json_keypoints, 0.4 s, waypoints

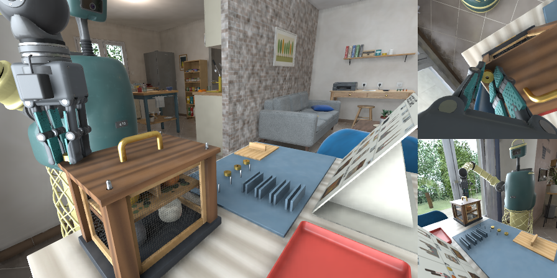R 579 -382 212, 1 -1 -100, 84 54 0, 21. Base. Camera 970 -545 328, -49 82 -29, 86 50 -3
{"arm": {"points": [578.9, -381.2, 332.3, 562.3, -393.1, 212.3, 596.7, -371.0, 212.3]}, "base": [0.0, 0.0, 0.000]}

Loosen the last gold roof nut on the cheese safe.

{"arm": {"points": [579.9, -381.5, 334.5, 555.0, -386.6, 214.3, 607.3, -378.2, 214.7]}, "base": [0.0, 0.1, 0.000]}
